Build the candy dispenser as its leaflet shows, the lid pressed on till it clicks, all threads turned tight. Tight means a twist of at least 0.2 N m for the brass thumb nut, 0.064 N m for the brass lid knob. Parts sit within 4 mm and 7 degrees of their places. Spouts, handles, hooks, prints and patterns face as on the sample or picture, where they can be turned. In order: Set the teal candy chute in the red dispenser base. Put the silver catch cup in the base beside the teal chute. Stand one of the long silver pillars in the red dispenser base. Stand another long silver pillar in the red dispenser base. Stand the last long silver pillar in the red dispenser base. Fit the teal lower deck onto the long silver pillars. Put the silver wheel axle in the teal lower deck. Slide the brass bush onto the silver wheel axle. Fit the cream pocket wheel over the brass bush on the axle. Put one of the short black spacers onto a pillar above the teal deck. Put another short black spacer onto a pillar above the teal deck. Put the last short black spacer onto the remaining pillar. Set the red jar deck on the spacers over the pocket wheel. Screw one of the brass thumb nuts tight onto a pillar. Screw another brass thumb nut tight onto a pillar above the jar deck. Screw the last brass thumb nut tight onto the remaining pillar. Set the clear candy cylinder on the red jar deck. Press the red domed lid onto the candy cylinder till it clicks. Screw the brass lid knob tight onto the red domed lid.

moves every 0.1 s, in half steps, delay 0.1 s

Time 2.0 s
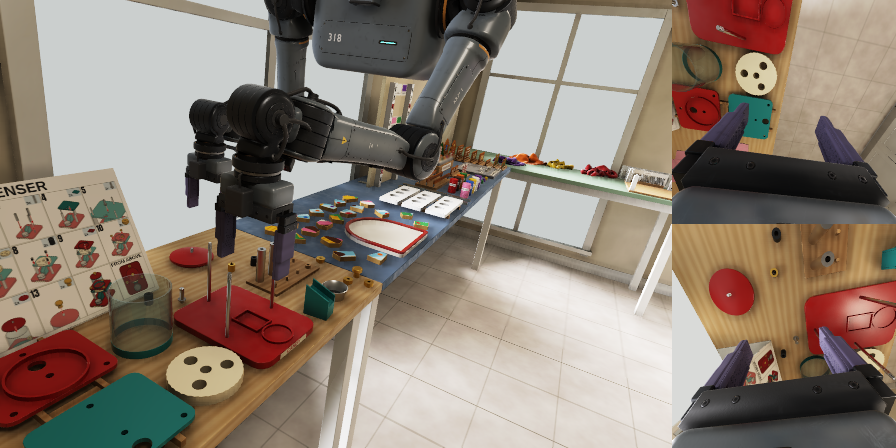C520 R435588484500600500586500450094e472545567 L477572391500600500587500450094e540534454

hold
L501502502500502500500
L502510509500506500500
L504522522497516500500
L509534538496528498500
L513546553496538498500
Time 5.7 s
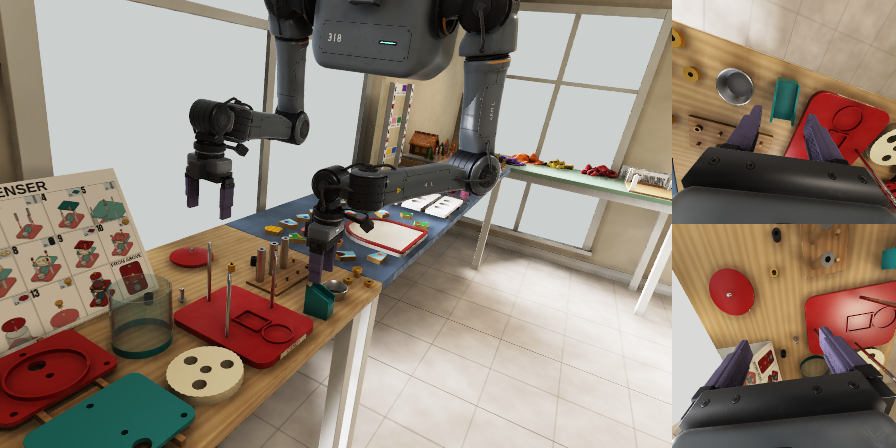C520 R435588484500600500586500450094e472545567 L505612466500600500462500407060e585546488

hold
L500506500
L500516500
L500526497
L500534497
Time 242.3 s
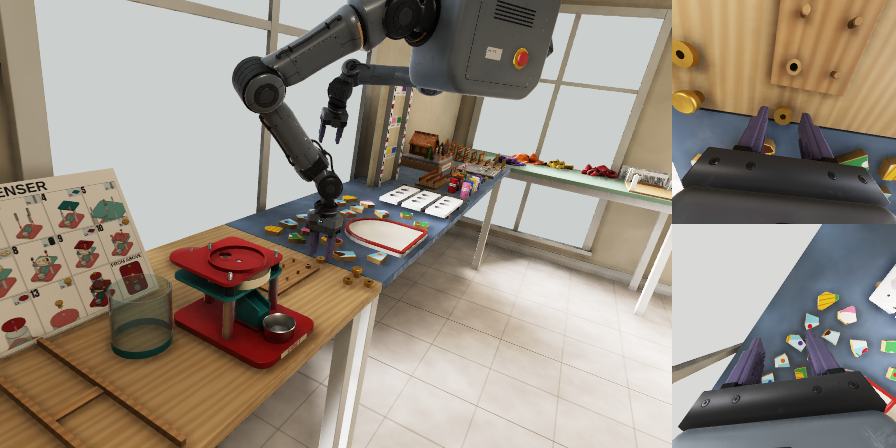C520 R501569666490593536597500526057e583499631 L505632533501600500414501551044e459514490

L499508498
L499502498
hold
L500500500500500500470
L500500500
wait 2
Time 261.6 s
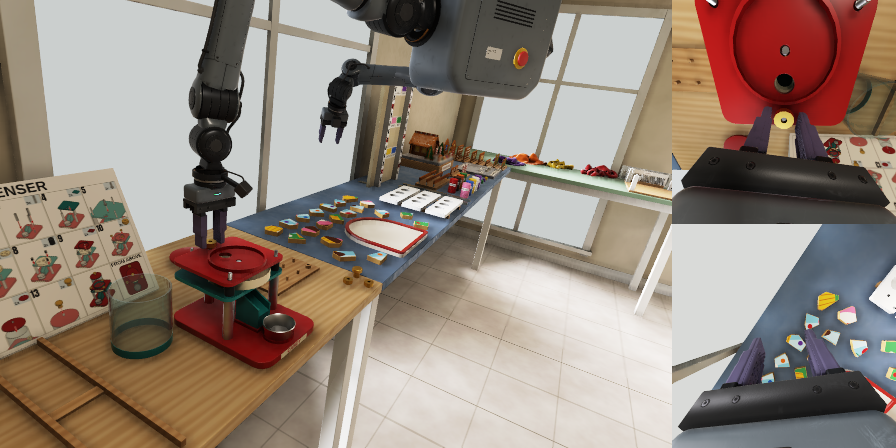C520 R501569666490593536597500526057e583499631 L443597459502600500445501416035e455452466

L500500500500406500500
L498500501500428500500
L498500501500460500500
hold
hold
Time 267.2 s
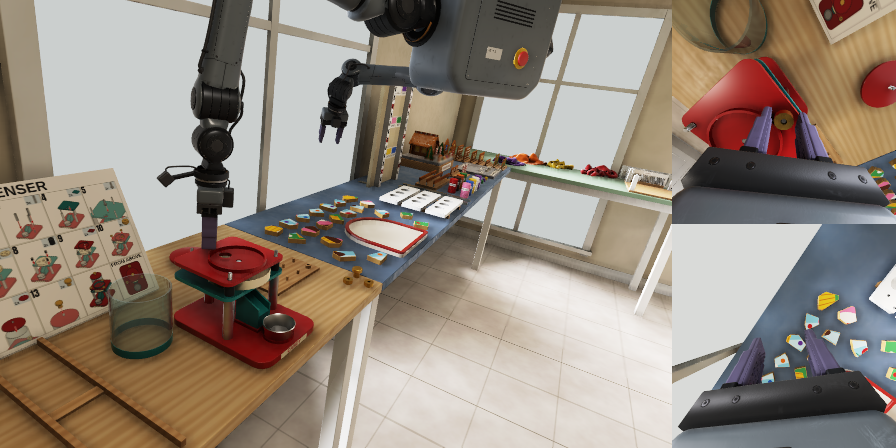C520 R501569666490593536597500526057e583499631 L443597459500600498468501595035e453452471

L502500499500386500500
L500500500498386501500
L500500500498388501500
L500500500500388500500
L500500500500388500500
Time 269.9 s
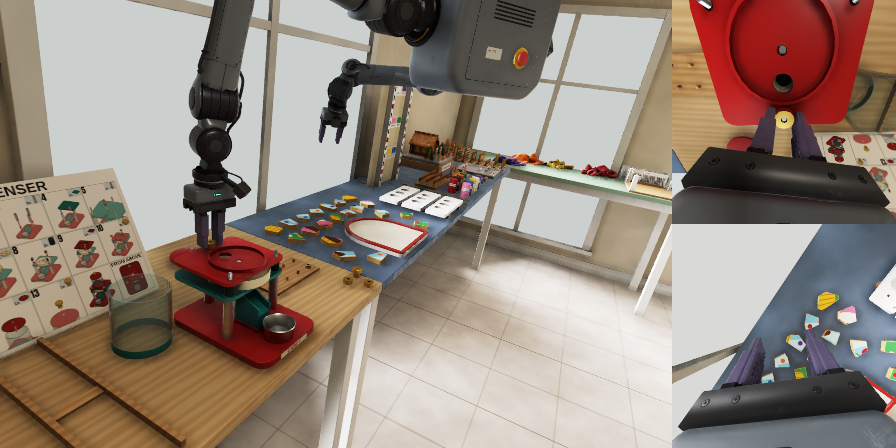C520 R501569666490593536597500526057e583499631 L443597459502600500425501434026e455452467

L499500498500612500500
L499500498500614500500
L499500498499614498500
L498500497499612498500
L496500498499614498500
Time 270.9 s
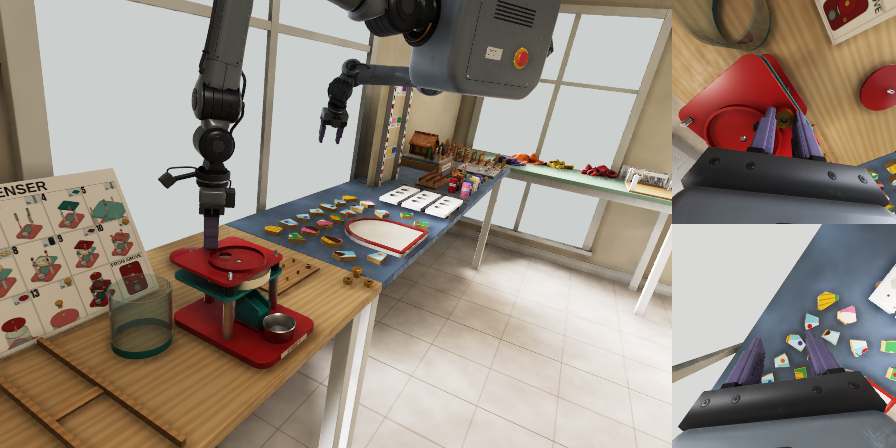C520 R501569666490593536597500526057e582499631 L444597459500600499484501599026e453452471

L494500499500614500500
L494500502501614502500
L494500502501612502500
L494500502501612502500
L495500504500614500500
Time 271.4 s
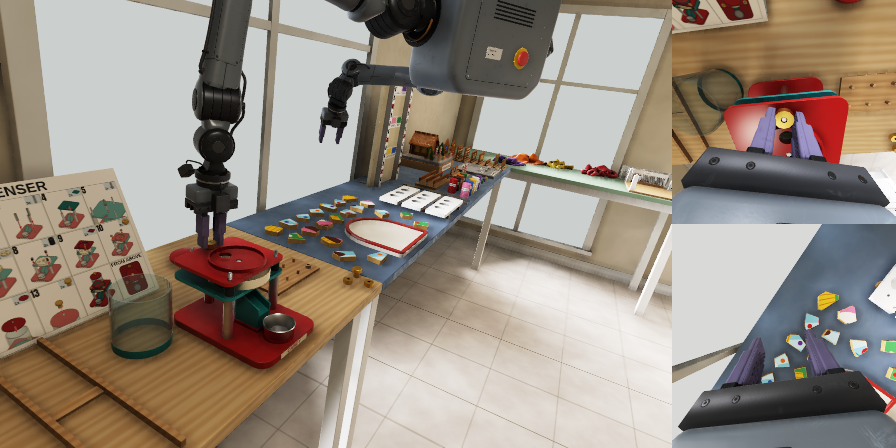C520 R501569665490593536597500526057e582499631 L444597459499600499579501561025e451453473

L495500504500614500500
L495500504502612499500
L497500502502610499510
L497500502503594500500
L498500504502572499500
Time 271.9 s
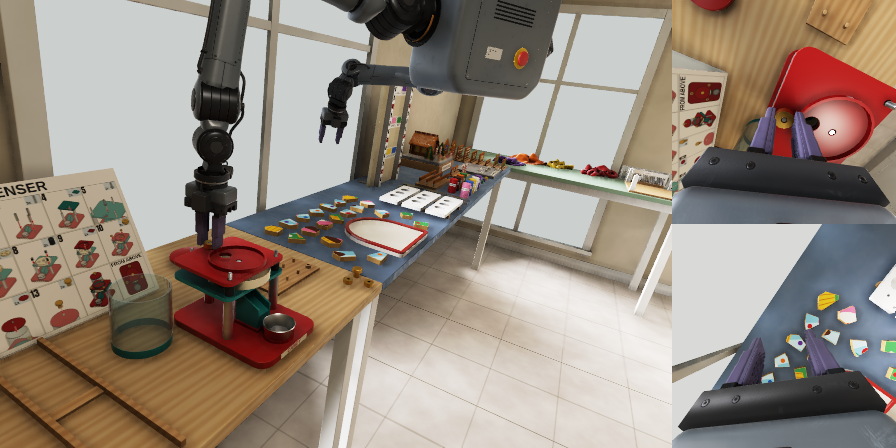C520 R501569665490593536597500526057e582499631 L443597459499600500592501460025e450454475

L498500504500540500500
L497500502500514500500
hold
hold
hold
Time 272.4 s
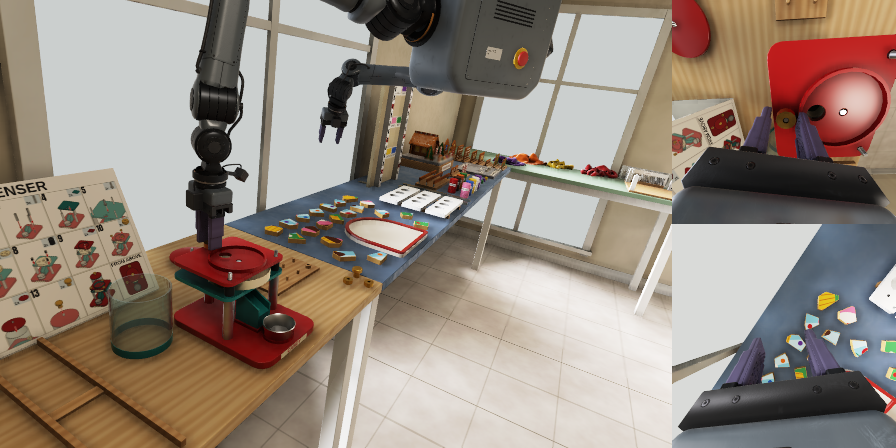C520 R501569666490593536597500526057e583499631 L443597459500600501573501431035e450454476

hold
L501500502501472502500
L500500500501440502500
L500500500500412500500
L500500497500394500500
L500500500500388500500
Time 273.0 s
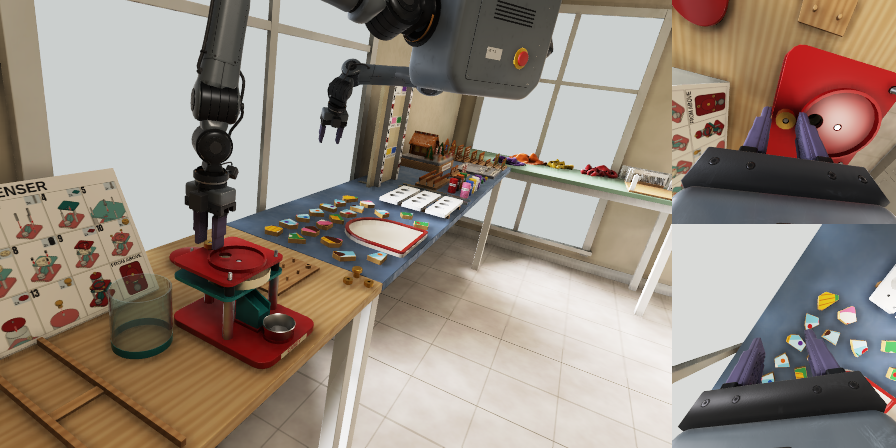C520 R501569666490593536597500526057e583499631 L443597459499600501594501466035e450454475

L500500500500388500500
L500498500500386500500
L502498499500386500500
L500500500498386501500
L500500500498386501500
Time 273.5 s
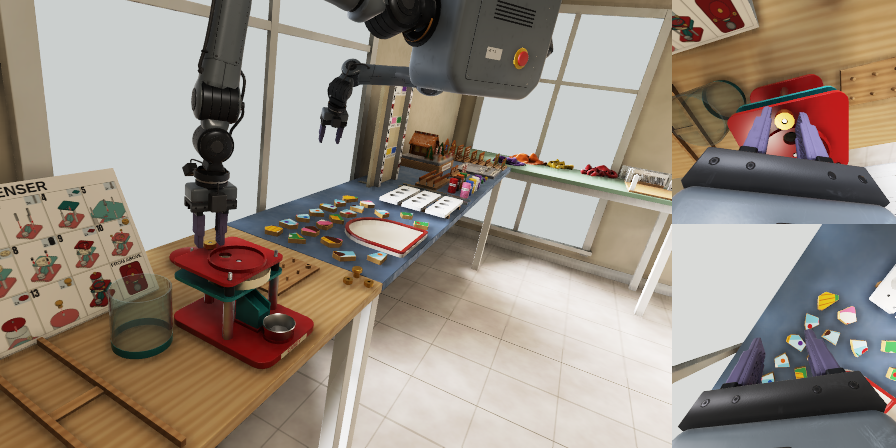C520 R501569666490593536597500526057e583499631 L443597459499600500575501566035e451453473

L500500500500386500500
L502500499500386500500
L500500500500386500500
L500500500500386500500
L500500500498386501500
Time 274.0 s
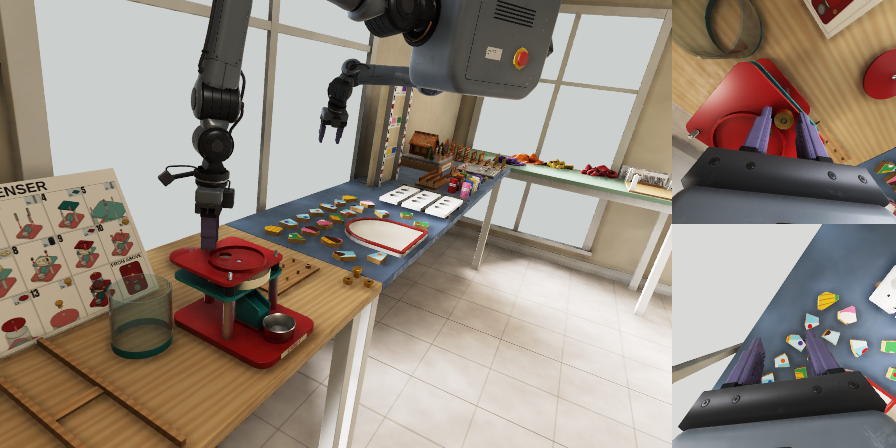C520 R501569666490593536597500526057e583499631 L443597459500600498477502597035e453452471

L502500499498386501500
L501500502500386500500
L500500500500388500500
L500500500500386500500
L500500500500386500500
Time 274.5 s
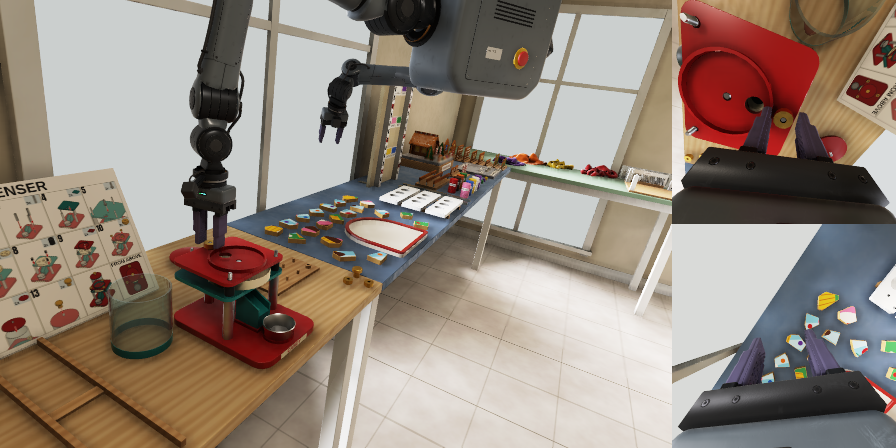C520 R501569666490593536597500526057e583499631 L443597459501600498403502526035e454452469

L500500500498386501500
L500500500498386501500
L500500500500386500500
L500500500501390502477
L500500500501406502500
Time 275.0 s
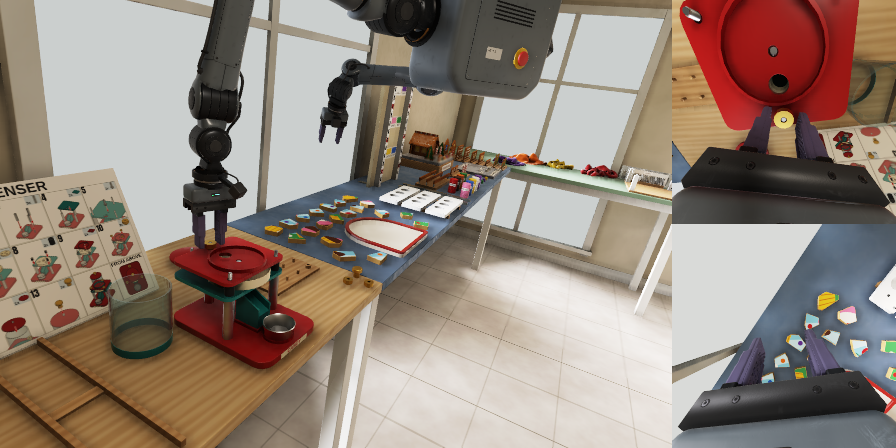C520 R501569666490593536597500526057e583499631 L443597459502600500432501426035e455453467

L500500500500428500500
L498500501500460500500
L500500500500486500500
hold
hold
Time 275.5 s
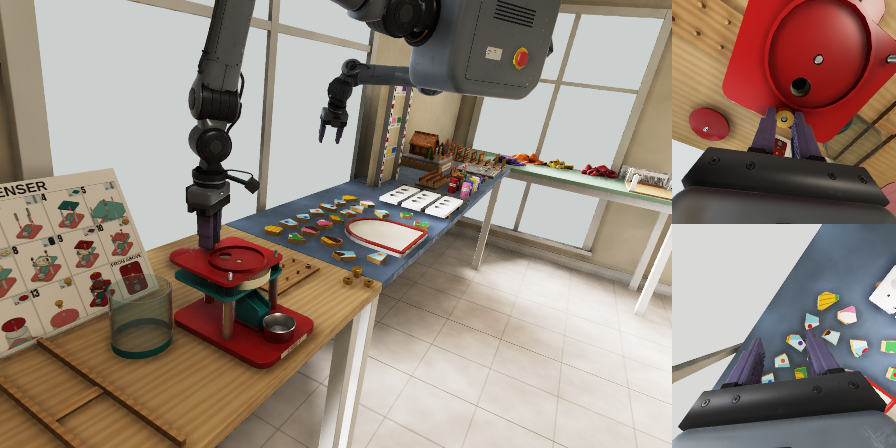C520 R501569666490593536597500526057e583499631 L443597459501600501481501402024e456453466

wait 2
L501500502500530500500
L501500502500562500500
L502500499500586500500
L502500499500604500500
L502500499499612498500
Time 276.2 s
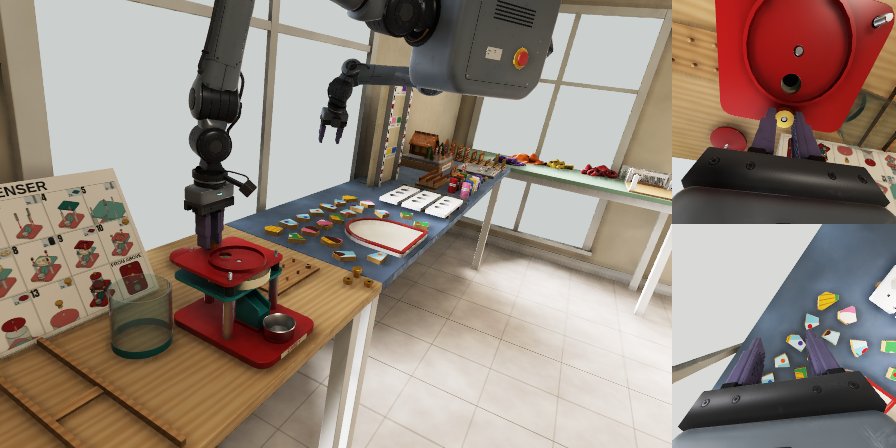C520 R501569666490593536597500526057e582499631 L443597459501600500444501417024e455453466

L500500497499614498500
L500500497499614498500
L499500498500614500500
L498500497500614500500
L498500497499614498500
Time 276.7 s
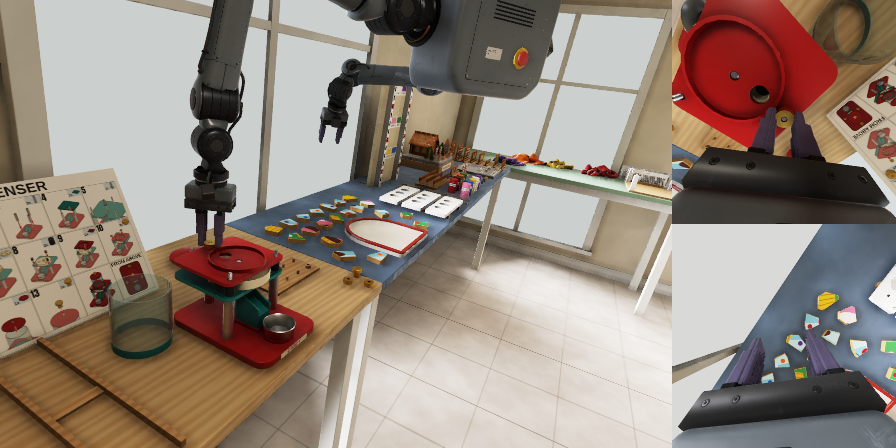C520 R501569666490593536597500526057e583499631 L443597459501600499401501510024e454452469

L498500497499614498500
L495500496499614498500e500500500
L495500496500614500500
L493500498500616500500
L494500499500616500500
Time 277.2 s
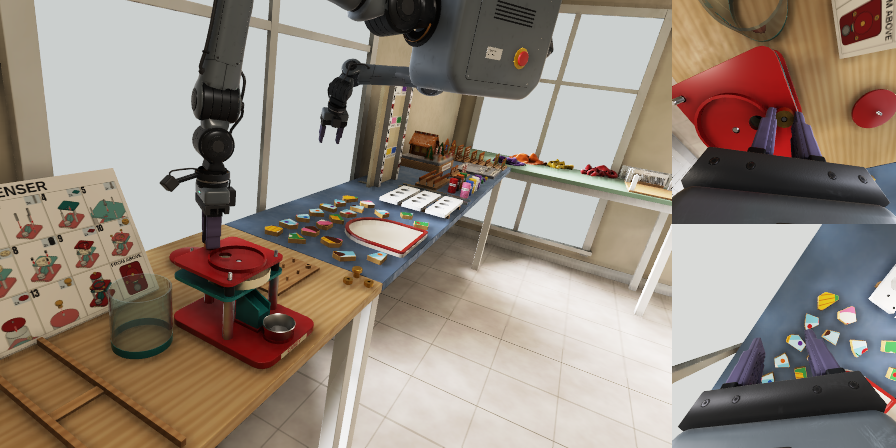C520 R501569666490593536597500526057e582499631 L444597459500600499462501592024e453452470

L494500499500614500500
L493500500501614502500
L493500500501614502500
L494500502501614502500
L494500502501614502500
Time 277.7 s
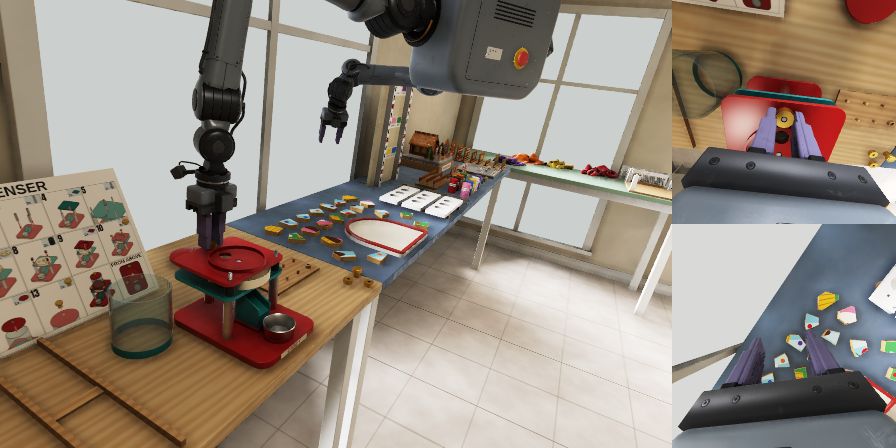C520 R501569666490593536597500526057e582499631 L444597458499600499564501577024e452453472

L495500504500616500500
L495500504500612500500
L500500500500500500500
hold
L500500500
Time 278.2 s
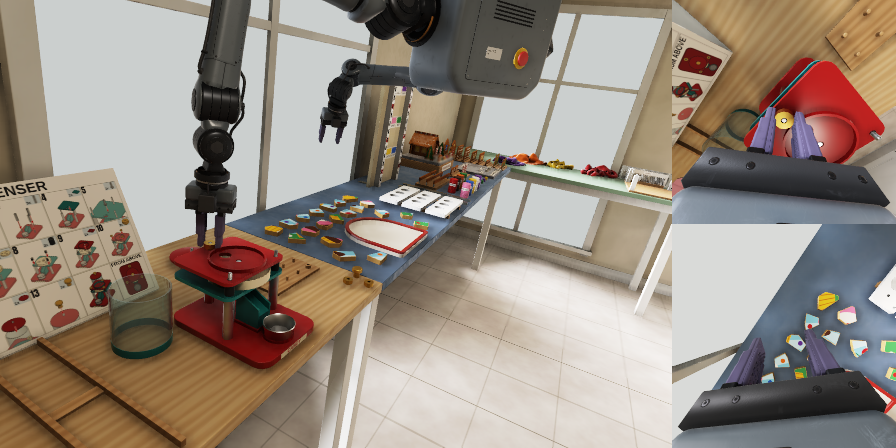C520 R501569666490593536597500526057e583499631 L443597459499600500599501516025e451453474

hold
hold
L500500500500504500500
L500500500500520500500
L499500498500536500500
L500500500500498500500
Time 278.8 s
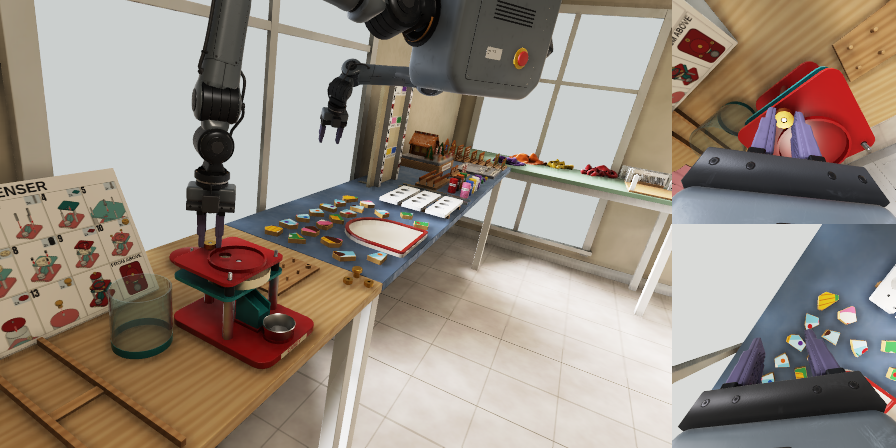C520 R501569666490593536597500526057e582499631 L443597459499600500598501518024e451453474

hold
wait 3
L500500500500500500515
hold
hold
hold
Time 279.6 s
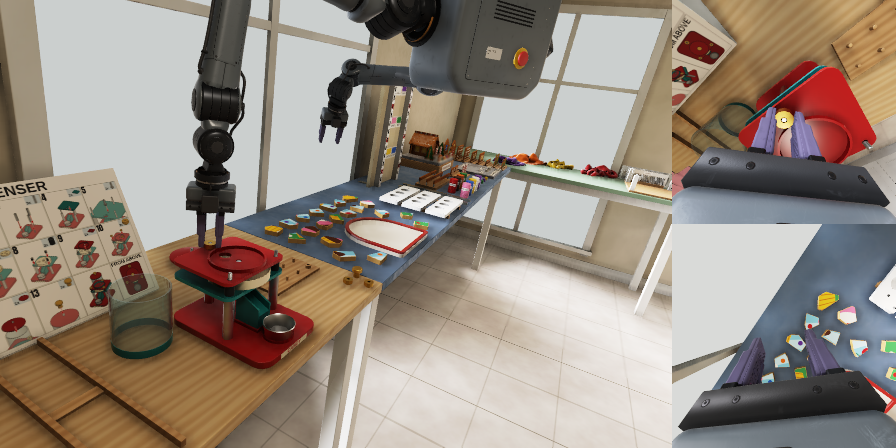C520 R501569666490593536597500526057e582499631 L443597459499600500598501519024e451453474

hold
hold
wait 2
R500506493503498500500 L500492500
R498516484507494500500 L500480500
R496528465510490500500 L499466498
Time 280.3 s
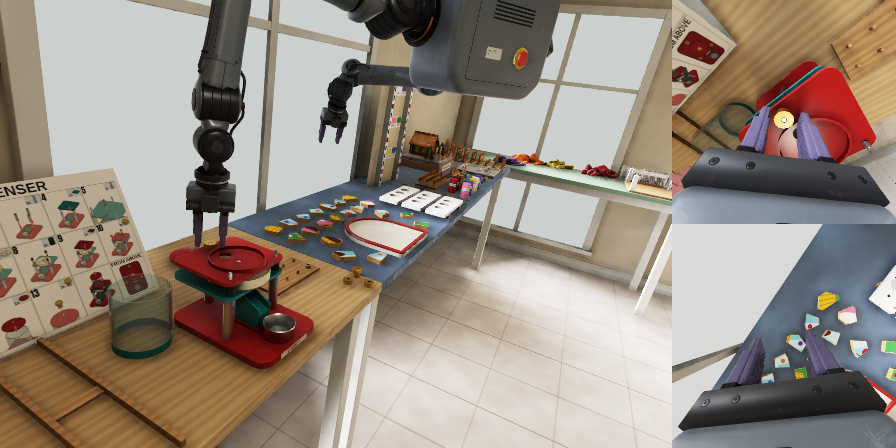C520 R501569665490592537596500527057e583500631 L443597459499600500598501518039e451453474

R497536450514486499500 L500458500500500500505
R499546430516484501500 L500464500
R500550414515482503500 L502476499
R506548405512482503500 L502488499
R511544406510482503500
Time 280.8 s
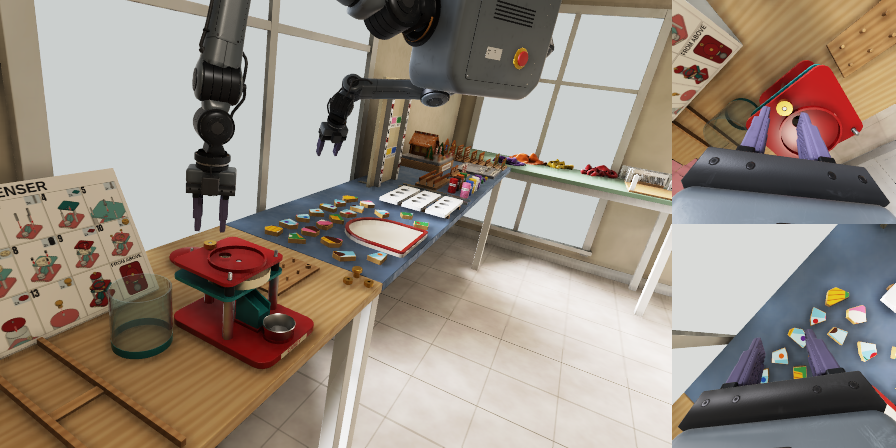C520 R500580649484587547592496539057e587509628 L443588459499600500598501518039e451445477

R513536417505486504500
R512526430502488503500
R508516451501492502500
R505510471500496500500
R503504488500498500500
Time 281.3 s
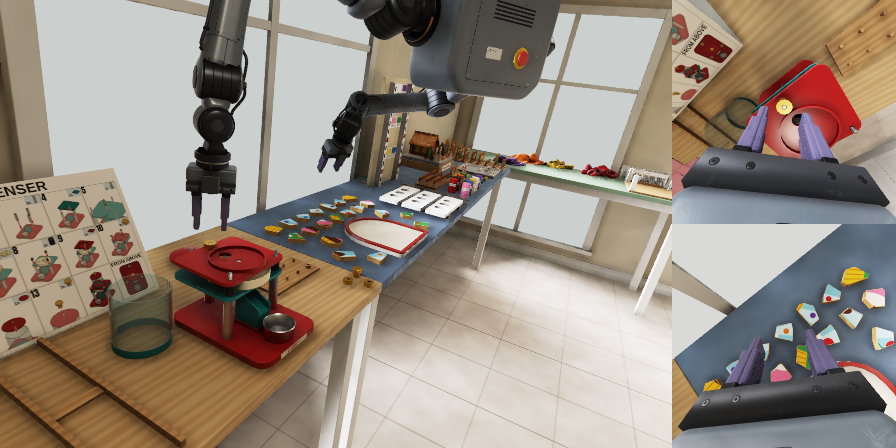C520 R503589628475584549586496550057e591516625 L443587458499600500598501518044e451444478

hold
hold
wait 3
R498498501
hold
R498500501
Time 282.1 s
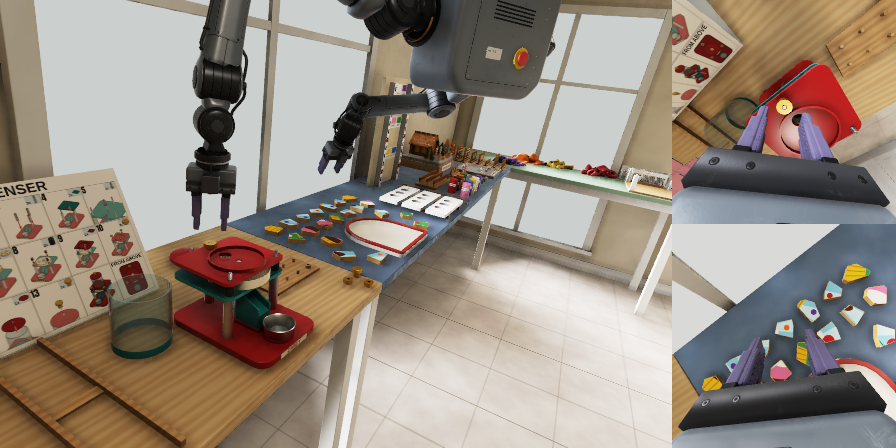C520 R504589627475584549586496551057e591517625 L443587458499600500598501518044e451444478

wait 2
B501500501
B508497509
B521491524
B535486539
B546483550
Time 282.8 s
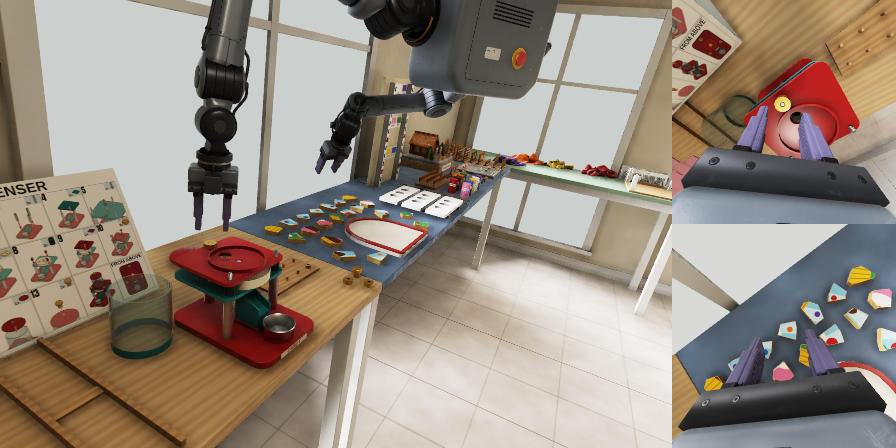C520 R500589628473584548584496554057e588517630 L445587458499600500598501522044e453444477

B551482555
B549482554
B543484547
B532488535
B517494519
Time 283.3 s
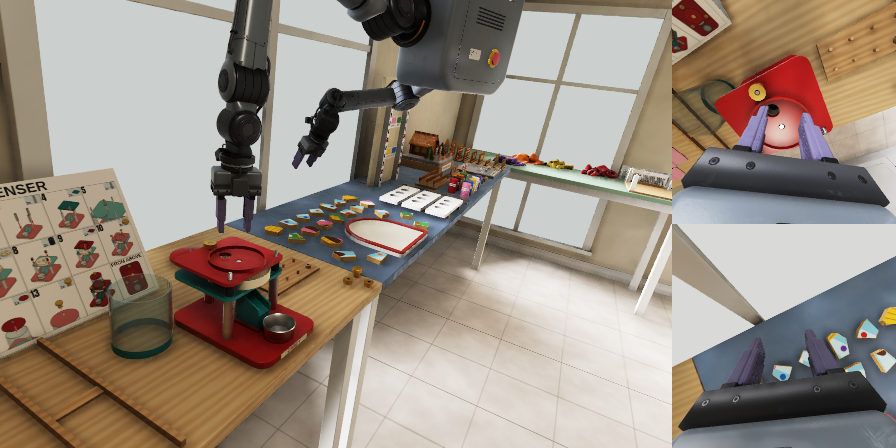C520 R477589637465584542572496569057e563517655 L456587459499600500592501540044e460444479

hold
hold
hold
hold
hold
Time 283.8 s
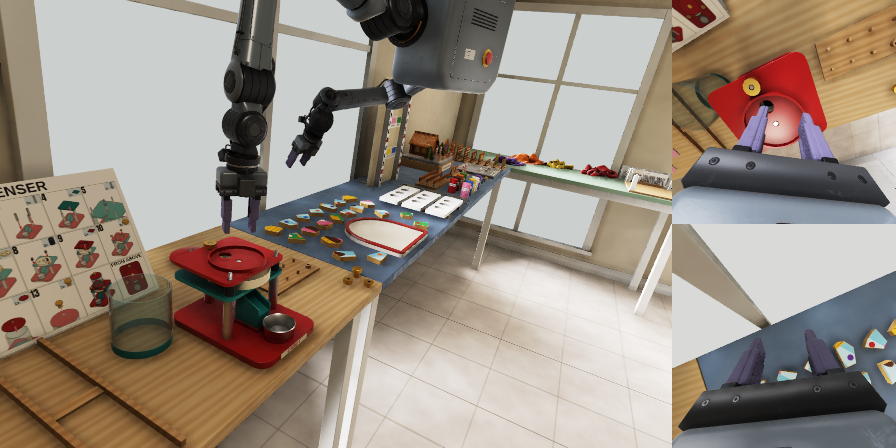C520 R473589637463584541570496571057e558517658 L458587459499600500590501543044e461444480

hold
L505502504500496500500
L512504509500492500500
L522510516500484500500
L531514524500478500500
L540518530500472500500
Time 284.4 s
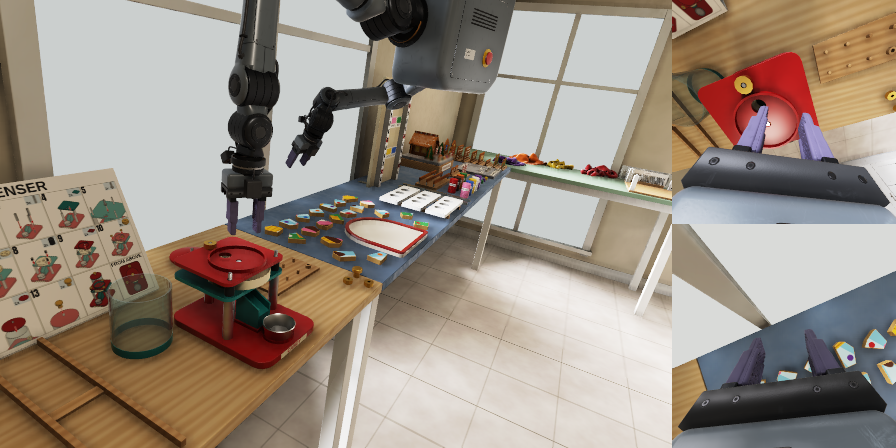C520 R473589638463584541570496571057e558517658 L462589462499600499586501551044e461445479

L548520534500466500500
L554522537500462500500
L555522539500460500500
L555522539500460500500
L555522539500462500500
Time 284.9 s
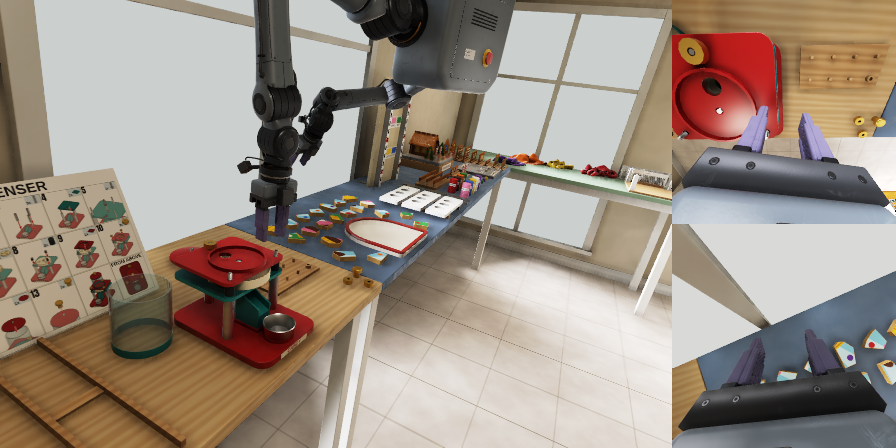C520 R473589638463584541570496571057e558517659 L475594471499600499564501577044e462449477

L553522540500462500500
L553522540500460500500
L555524539502460499500
L555524539502462499500
L555522539500462500500
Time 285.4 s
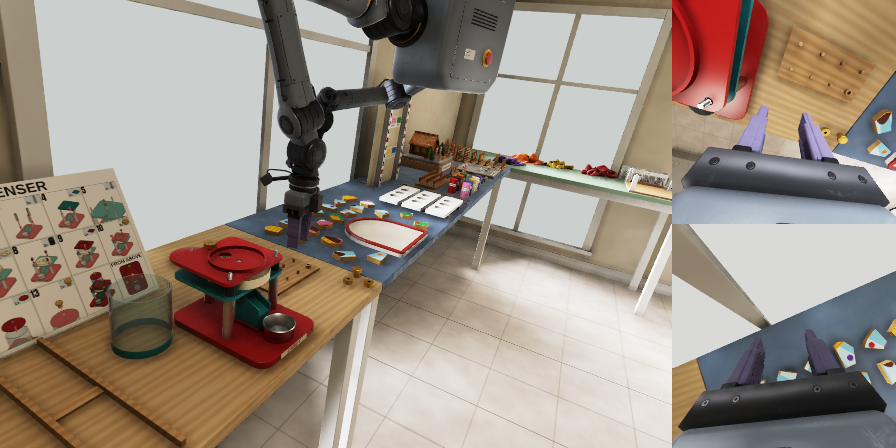C520 R473589638463584541570496571057e558517658 L491601482500600500531500595044e463459473

L556522540500460500500
L555524539500460500500
L555522539500462500500
L553522540500462500500
L555522539500460500500
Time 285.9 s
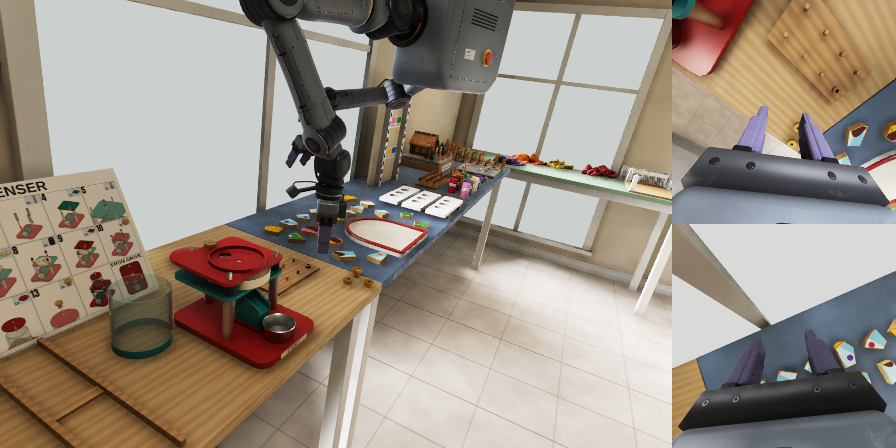C520 R473589638463584541570496571057e558517658 L506607493500600500494500600044e466472470

L555522539500460500500
L555524539500462500500
L552536538500462500500
L548548536500466500500
L534556525500478500500
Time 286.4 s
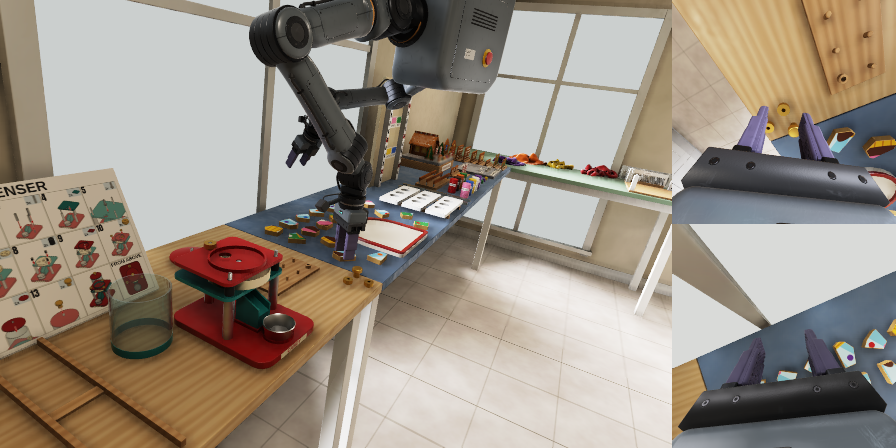C520 R473589638463584541570496571057e558517658 L521615503500600500458500591044e472490469

L516558511500488500500
L502546503
L500528500
L500512500
hold
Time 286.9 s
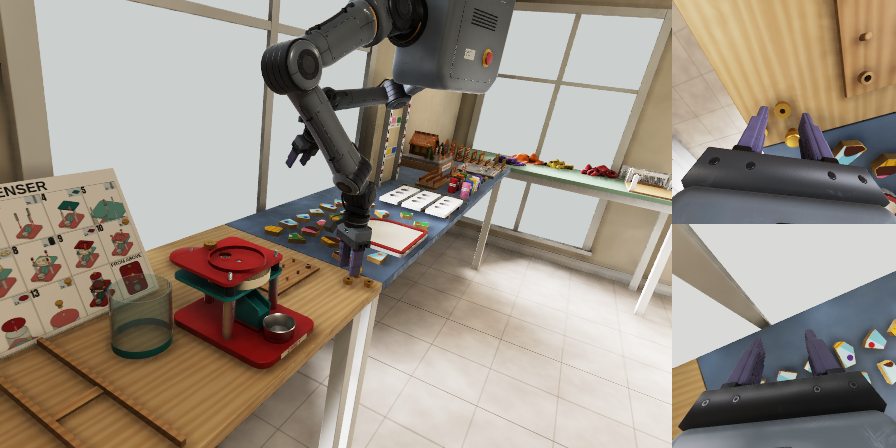C520 R473589638463584541570496571057e558517658 L524627505500600500450500587044e478503470

hold
hold
L500500500
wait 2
L500506500
L503514500501500502500
L503524500
L504528499
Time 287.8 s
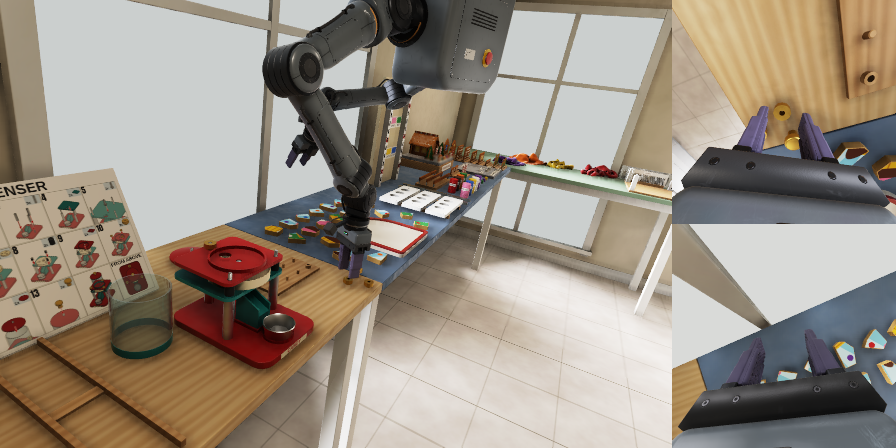C520 R473589638463584541570496571057e558517659 L524629506500600500450500587044e479504470

L500524500
L500516500
L499508498
hold
hold
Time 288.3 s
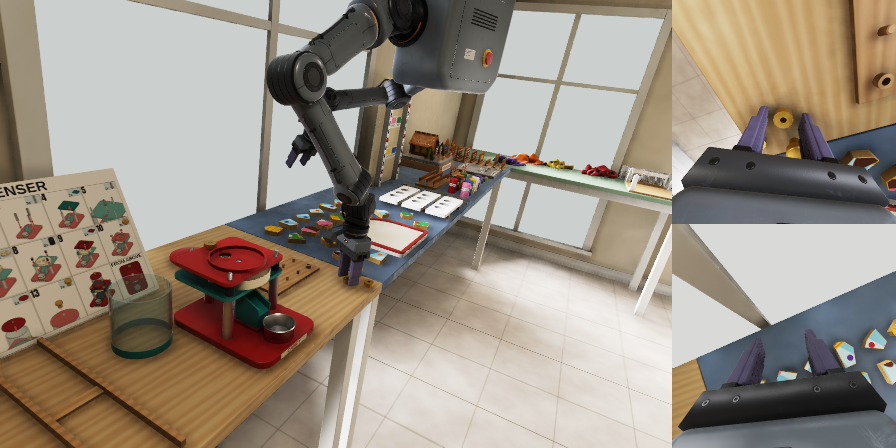C520 R473589638463584541570496571057e558517658 L524634506500600500450499587044e481508471

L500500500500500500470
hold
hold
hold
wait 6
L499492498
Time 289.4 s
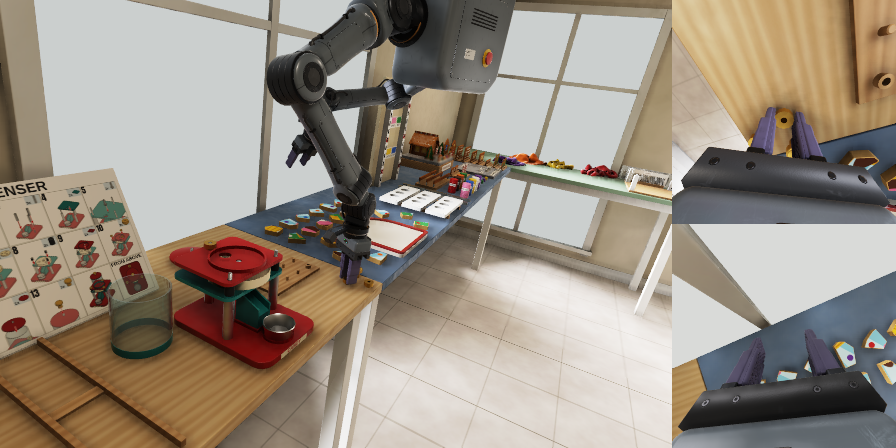C520 R473589638463584541570496571057e558517659 L524634506500600500450499587025e481508471

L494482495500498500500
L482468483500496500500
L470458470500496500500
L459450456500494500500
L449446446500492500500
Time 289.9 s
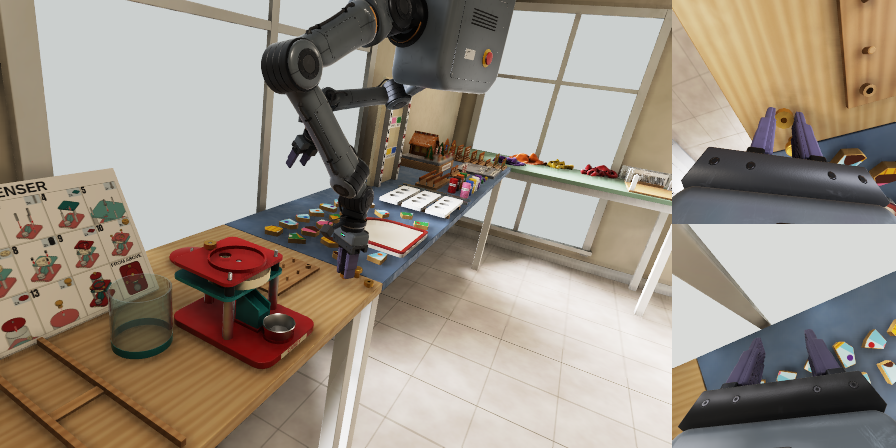C520 R473589638463584541570496571057e558517659 L521628502500600500449500586025e477501470

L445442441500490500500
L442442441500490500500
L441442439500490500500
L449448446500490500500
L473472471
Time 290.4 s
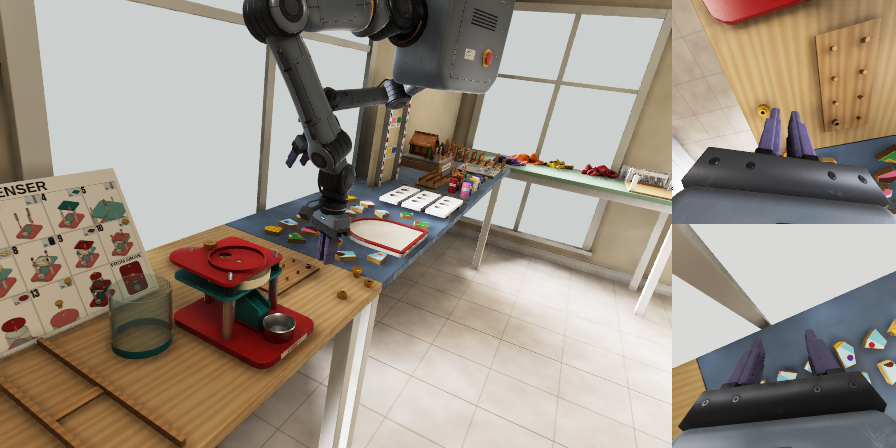C520 R473589638463584541570496571057e558517659 L506612486500600500441500581014e467477469

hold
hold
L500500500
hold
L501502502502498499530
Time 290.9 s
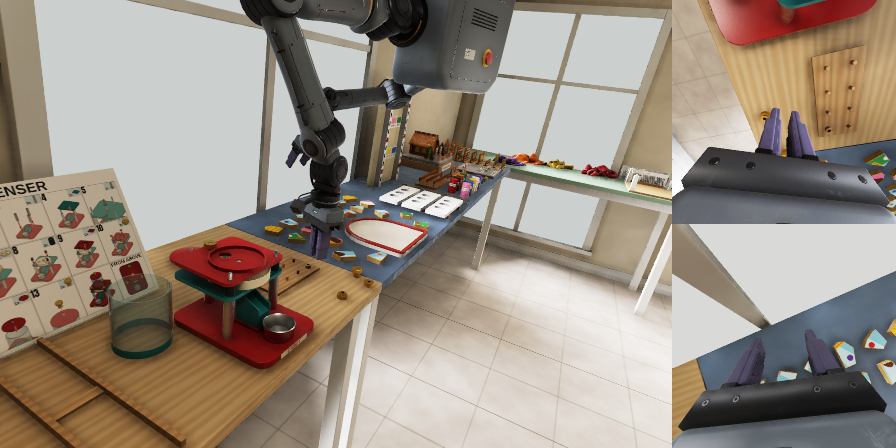C520 R473589638463584541570496571057e558517659 L502608483500600500439500579014e466472470

L504504502503496498500
L508506501508492497500
L511510502512486496500
L515514503517480492500
L519518505522474489500
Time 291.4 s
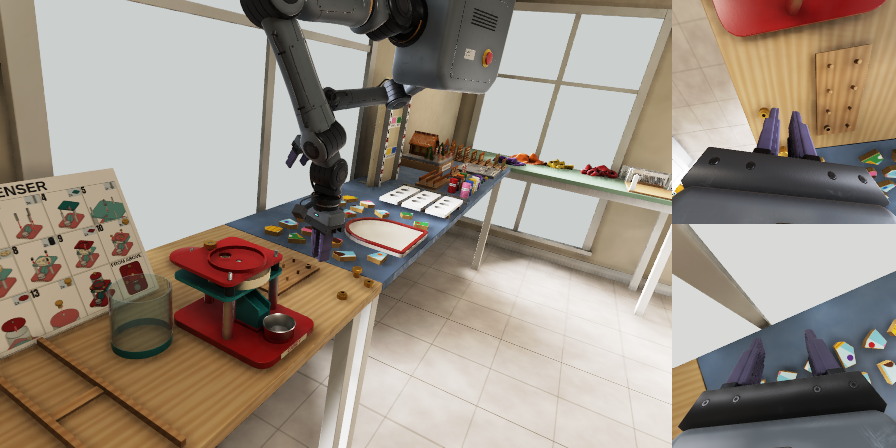C520 R473589638463584541570496571057e558517659 L504610483502600506434497575024e466473470

L522520506523472487500
L524520505524472489500
L525520506526472488500
L522520506526470488500
L522520506524470489500
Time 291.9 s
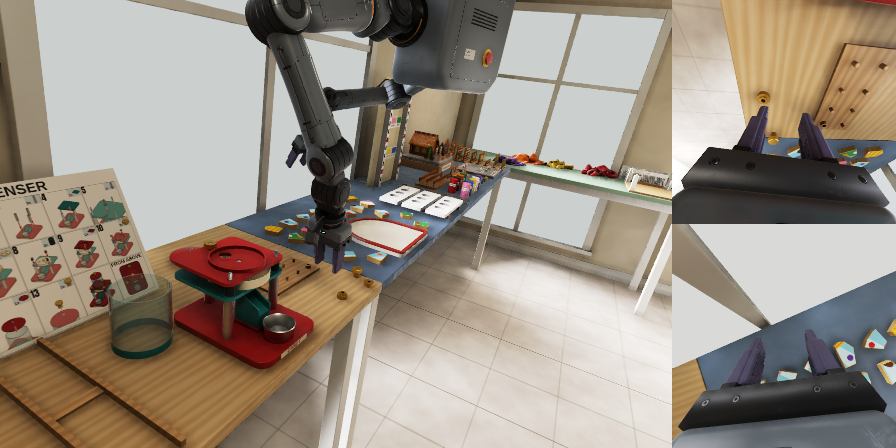C520 R473589638463584541570496571057e558517659 L510615485509595529416491554044e470481468

L522520506524472489500
L522518506525472486500
L519518505525470486500
L519518505524470489500
L519518505524470489500
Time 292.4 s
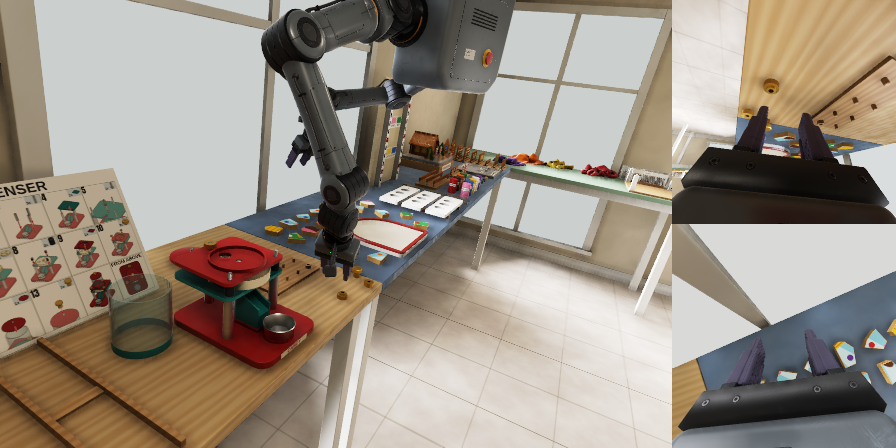C520 R473589638463584541570496571057e558517659 L515620486508584553404493526044e480494464

L515516503523474490500
L514514502518478491500
L510510503514484495500
L507508502508490497500
L503504500503494498500
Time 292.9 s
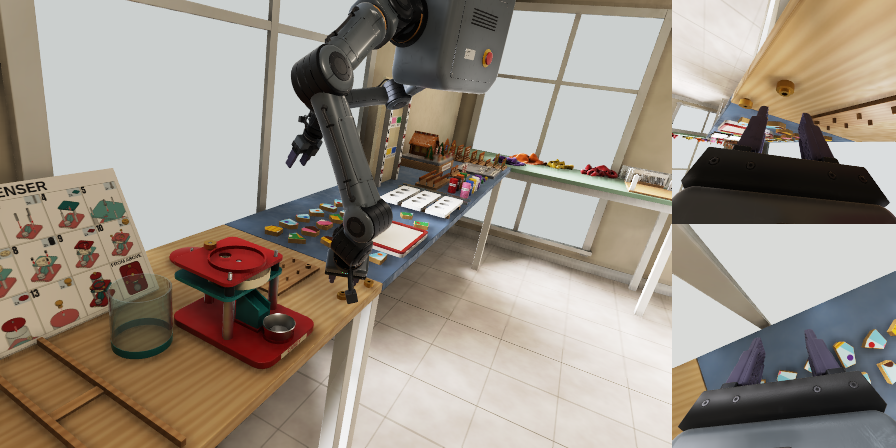C520 R473589638463584541570496571057e558517659 L520624487502572569400499503044e495506462

hold
L500500500
hold
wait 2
L500508500
L501518502
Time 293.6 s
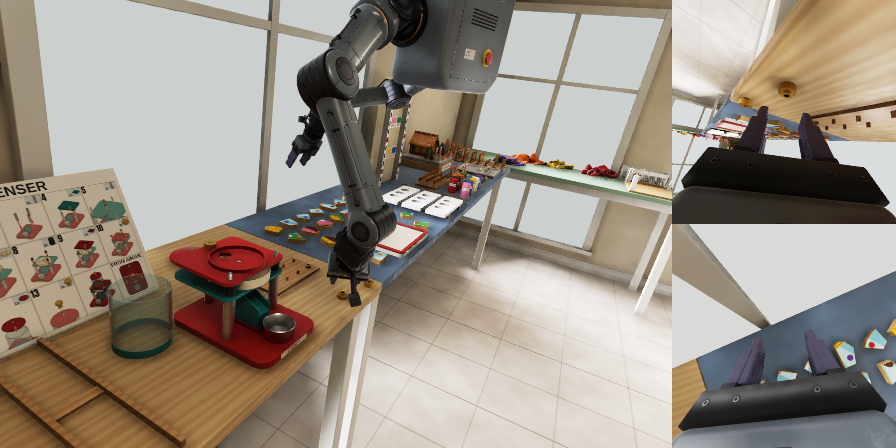C520 R473589638463584541570496571057e558517658 L520625487500571570400500501044e497507462

L501530504503500500500
L500538503
L500532500
L499522498
hold
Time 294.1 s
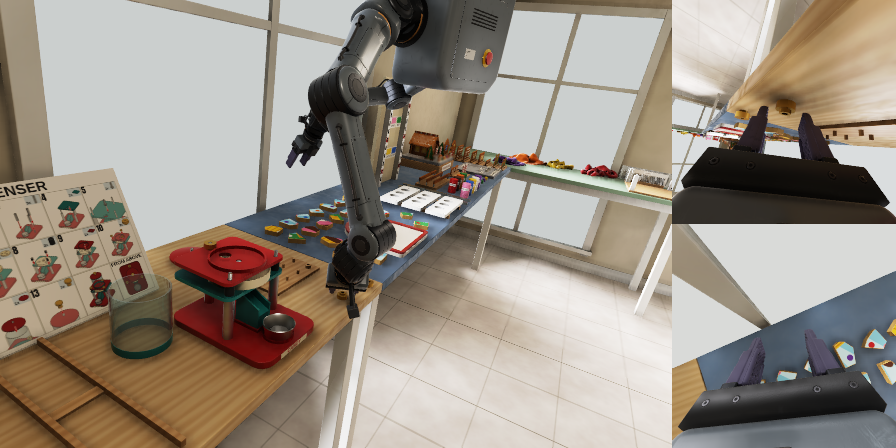C520 R473589638463584541570496571057e558517658 L520632488500570571400500501044e503513464

hold
L502500499
L502500499500500500470
hold
hold
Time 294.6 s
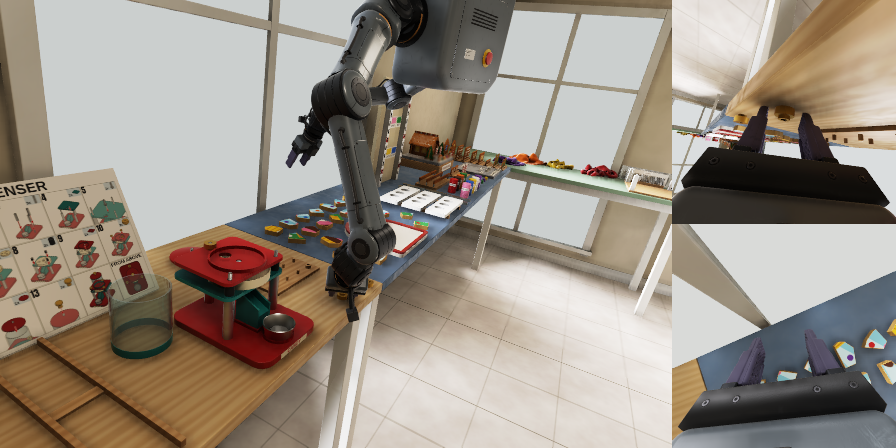C520 R473589638463584541570496571057e558517659 L520633487500570571400500501044e504514464

hold
hold
hold
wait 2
L498494501497498500500
L498488501495496496500
